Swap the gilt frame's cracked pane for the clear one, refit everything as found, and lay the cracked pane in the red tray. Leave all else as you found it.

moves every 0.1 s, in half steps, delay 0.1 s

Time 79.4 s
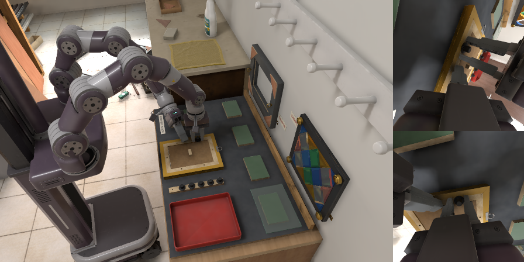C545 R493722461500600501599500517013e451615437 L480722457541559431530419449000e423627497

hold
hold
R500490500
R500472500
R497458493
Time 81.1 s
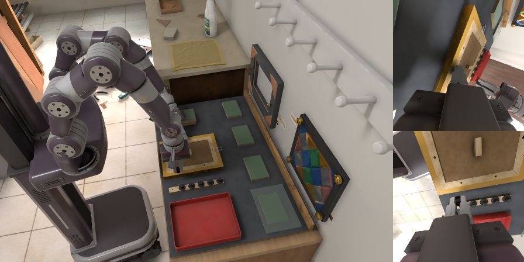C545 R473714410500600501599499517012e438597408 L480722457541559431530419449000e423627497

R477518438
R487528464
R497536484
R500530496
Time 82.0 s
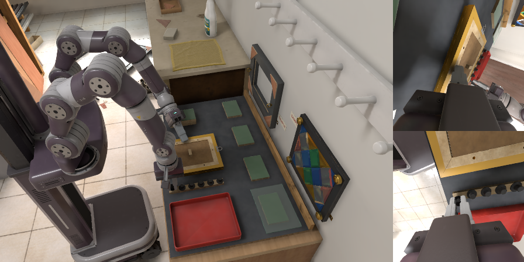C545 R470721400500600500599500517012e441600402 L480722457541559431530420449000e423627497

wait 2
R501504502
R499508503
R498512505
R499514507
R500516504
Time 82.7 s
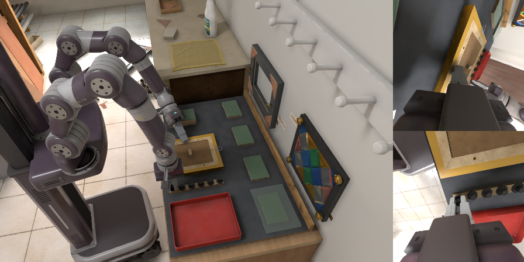C545 R470723401500600500599500517012e443602403 L480722457541559431530420449000e423627497

R501514502
R500510500
hold
hold
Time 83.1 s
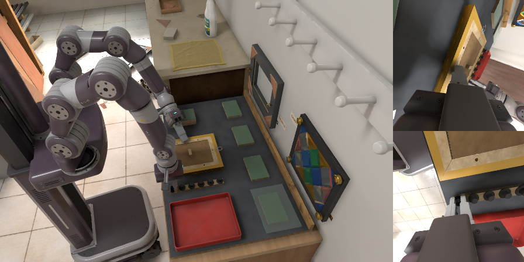C545 R470725401500600500599500517012e444603403 L480722457541559431530420449000e423627497

R501500502
hold
hold
hold
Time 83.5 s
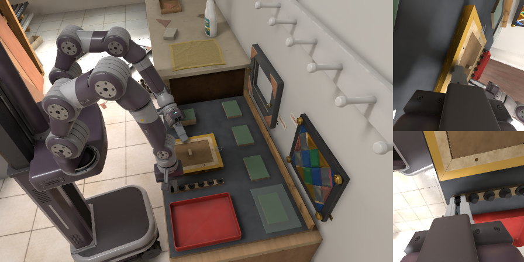C545 R470725401500600500599500517012e444603403 L480722457541559431530420449000e423627497

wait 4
R501500502500500500514
hold
hold
hold
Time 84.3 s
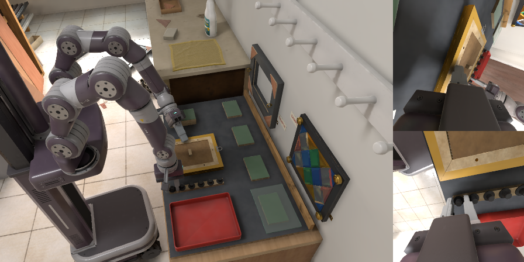C545 R470725401500600500599500517026e444603403 L480722457541559431530420449000e423627497

R502498499
R502490499500504500500 L496518500507502505500
R503482501500510500500 L493512499508506507500
R501478502500520500500 L493508499511514510500
R499480503500528500500 L488502499514520511500
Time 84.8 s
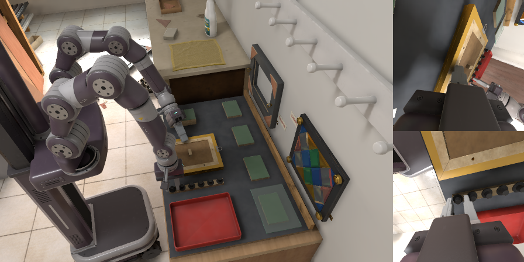C545 R470722401500600500600500510026e442601403 L480722457536563431530422444000e424626497

R502480504500532500500 L488498499517520512500
R507482505500534500500 L489494501519520511500
R511486510500536500500 L491488504522518509500
R515492513500536500500 L494486505524516508500
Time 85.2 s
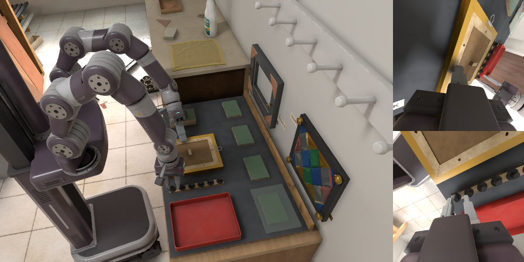C545 R472718402500600500599500485026e440599404 L478721457521574436527433431000e425622495

R515496513500534500500 L495488504526514508500
R517498512500534500473 L496490506526512508500
R517500512500534500500 L495490509527510505500
R517500512500534500500 L496492511529508504500
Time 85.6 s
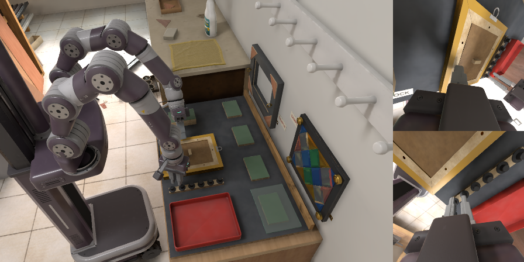C545 R476718405500600500592500461000e442600405 L477719459512586450523448418000e425617491

R516498515500534500500 L498492510529508504500
R516498515500534500500 L500494513528506502500
R516498515500534500500 L501494515529506501500
R515500513500534500500 L502496517529504501500
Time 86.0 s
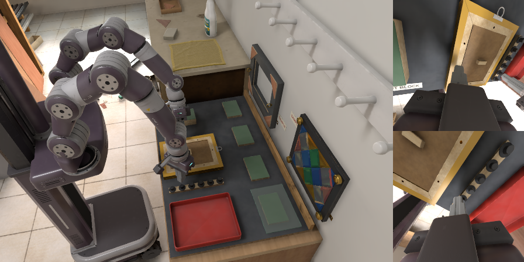C545 R479718408499600500580501440000e443601407 L478718461508594468520467408000e425613487

R517498512499534498500 L501498515529504501500
R517498512499534498500 L502500517529502500500
R516498515500534500500 L502500517529502500500
R516500515500534500500 L502502517529502500500
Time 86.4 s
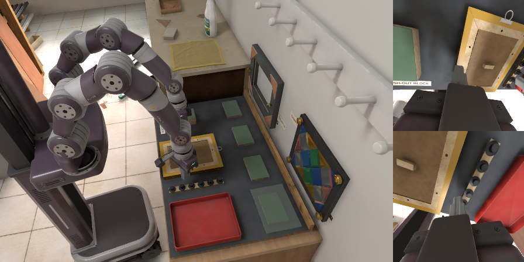C545 R483718410500600500562500422000e445602408 L478718464508599487518486403000e424613482

R516500515500534500500 L502502517530502499500
R517498512499534498500 L502502517530502499500
R515498513499534498500 L501502515530502499500
R515500513500534500500 L502502514530500497500
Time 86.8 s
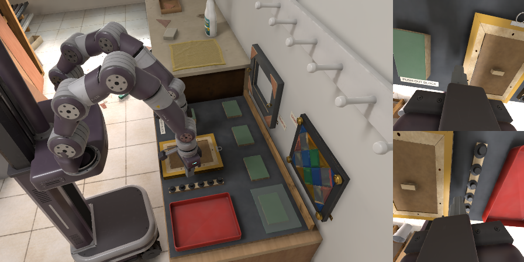C545 R487718413500600500541500409000e447604410 L479719467508599509517507402000e425615477

R515504513500534500500 L502502513527500496500
R514506511500530500500 L501502511525500497500
R508506507499522498500 L498500505519500498500
R502504504499514498500 L497500504513500498500
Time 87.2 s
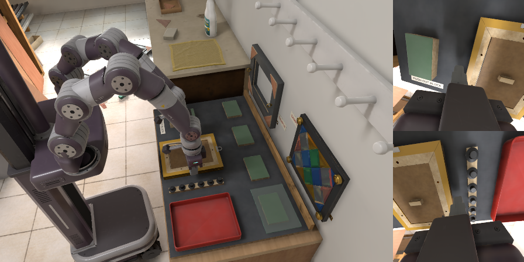C545 R490720415499600500521500402000e449606411 L480719469510596525517524404000e425617473

R499502503500508500500
hold
R498498501
hold
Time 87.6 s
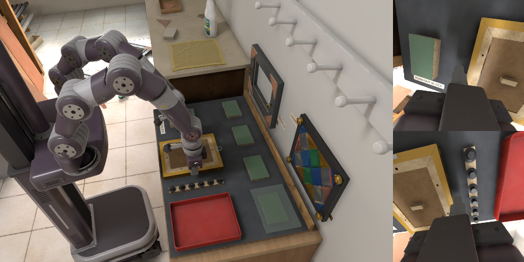C545 R490720415499600500517500402000e450606411 L480719469510596528517526405000e425618472

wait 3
R496496502
R495496503
hold
hold
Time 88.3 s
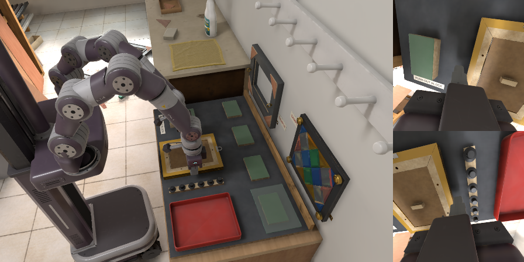C545 R490720415499600500517500402000e449606411 L480719469510596528517526405000e425618472

R498500501 L498502501
R498512501 L499514498
R497526504501500497500 L501528497
R497532504 L501534497
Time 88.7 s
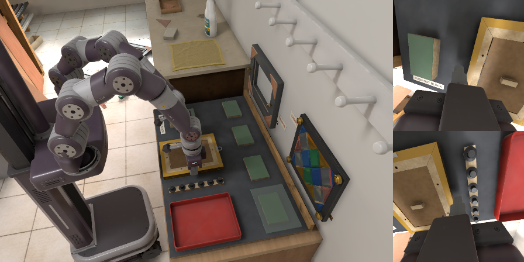C545 R490722415499600500517500402000e451608411 L480721469510596528517526405000e426620471

R497530504 L500532496
R496518506 L499518494
R496506511 L498506492
R494498516 L498498487
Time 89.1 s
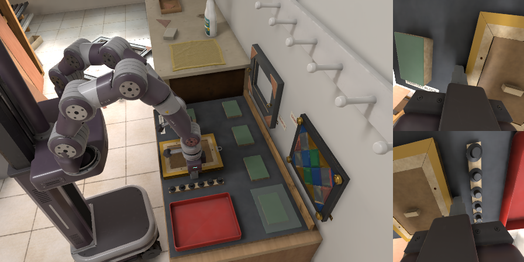C545 R490727416500600500517500402000e453610412 L481727468510596528517526405000e428623470

R495496518 L501498484
R495496513500498500500 L502498486
R497494512 L503494488497502499500
R496480511 L501480488
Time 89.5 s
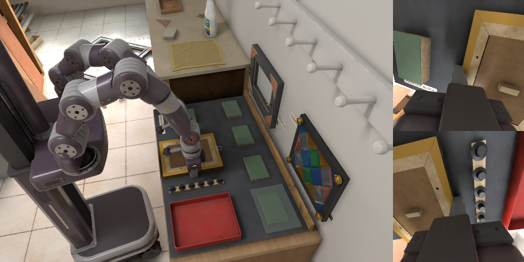C545 R489727418501600499518499402000e452610413 L480727467509595529517527405000e428624469

R497462512 L502462490
R494446520 L499444498
R491442533 L496438511
R488454559 L493450537
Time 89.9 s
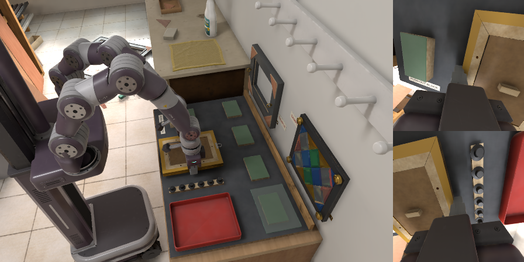C545 R489720419500600499518499402000e448605414 L480720468509595529517527405000e425618471

R486472582 L491470560
R483486599 L488484577
R481492609 L484490587
R479494612504502498500 L483492590
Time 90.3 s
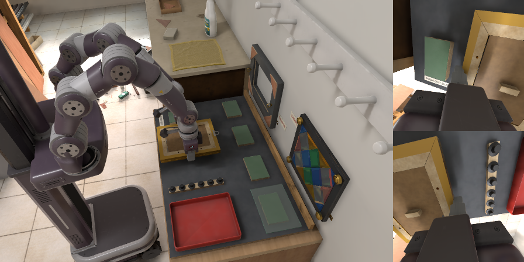C545 R486716434500600498518498402000e445604423 L478716483509595529517527405000e423612481

R479494612 L482494591
R481494613 L482494593
R481494613 L482494593
R483494608 L485494585
